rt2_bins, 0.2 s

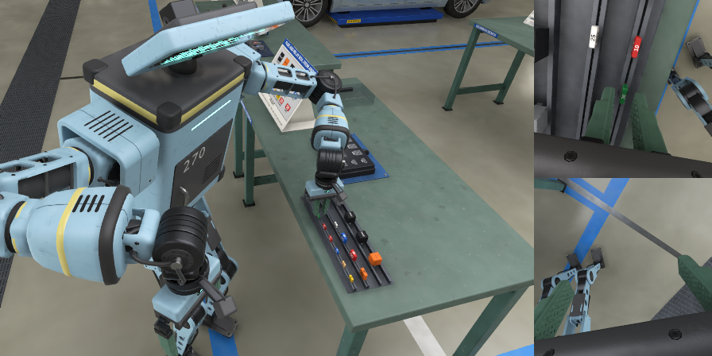R 372 -425 332, 0 0 -100, 0 -100 0, 110. L 379 225 50, -1 -1 -100, -73 -69 1, 19. Base. Camera 633 -694 952, -34 69 -64, 88 47 4

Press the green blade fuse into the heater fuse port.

0 128 128 128 128 128 128 0 128 128 119 128 128 128 211 128 128 128
